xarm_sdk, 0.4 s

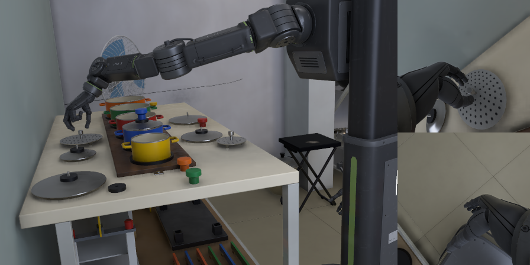R 276 -276 442, 27 72 -64, 10 -68 -73, 81, tips 13 -10 103, 18 89 104, 3 90 105, -11 90 102, -24 88 86. L 522 677 907, -1 0 -100, -18 -98 0, 32, tips 13 -17 104, 20 -62 105, 5 -62 105, -9 -34 55, -18 -33 50. Base. Camera -790 994 1177, 84 -49 -24, -52 -85 -6
right.set_servo_cartesian([275.7, -276.0, 441.5, -131.0, -14.6, -8.0])
right.set_gripper_position(850)
right.move_thumb(12.5, -10.4, 103.3)
right.move_index(17.7, 89.0, 104.3)
right.move_middle(3.3, 89.7, 105.3)
right.move_ring(-10.5, 89.9, 102.2)
right.move_little(-23.7, 87.9, 85.7)
left.set_servo_cartesian([522.0, 676.6, 907.0, -179.9, 0.3, -10.3])
left.set_gripper_position(338)
left.move_thumb(12.6, -17.2, 104.1)
left.move_index(19.7, -61.7, 105.0)
left.move_middle(5.1, -62.0, 105.4)
left.move_ring(-8.9, -33.6, 55.0)
left.move_little(-18.3, -32.8, 49.6)
base.move(0.0, 0.0, 0.0)

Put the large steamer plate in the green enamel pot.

right.set_servo_cartesian([275.9, -276.0, 441.3, -131.0, -14.5, -8.0])
right.move_index(17.8, 89.0, 104.3)
right.move_ring(-10.6, 89.9, 102.2)
left.set_servo_cartesian([522.5, 676.8, 893.3, -179.8, 0.3, -10.3])
left.set_gripper_position(252)
left.move_thumb(12.6, -21.2, 104.1)
left.move_index(19.7, -57.5, 105.0)
left.move_middle(5.0, -56.8, 105.4)
left.move_ring(-9.0, -33.6, 54.9)
left.move_little(-18.1, -32.8, 49.6)
base.move(0.1, 0.0, 0.0)
